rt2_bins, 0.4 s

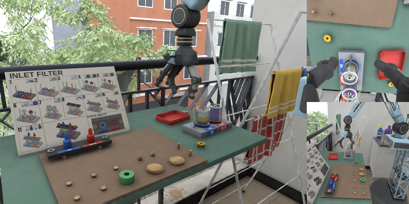R 640 161 190, 0 0 -100, 99 13 0, 73, tips 0 -51 176, 30 124 157, 0 45 178, -30 125 157. Base. Camera -64 698 386, 83 -48 -27, -50 -87 2

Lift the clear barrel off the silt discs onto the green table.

0 122 64 126 129 127 130 137 128 128 128 128 128 128 128 128 128 128 128 128 128 128 128
